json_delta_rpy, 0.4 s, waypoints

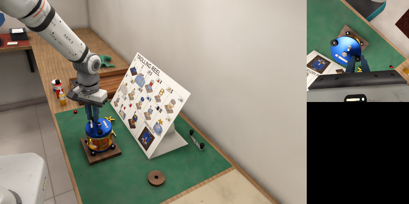R 328 310 933, 0 0 -100, -85 52 0, 17. Base. Camera 365 -365 1450, 23 80 -55, 97 -23 7

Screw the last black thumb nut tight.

{"arm": {"position": {"x": -0.7, "y": -0.1, "z": 0.8}, "rotation": {"roll": 0.3, "pitch": 0.0, "yaw": 6.5}, "grip": 0.29}}
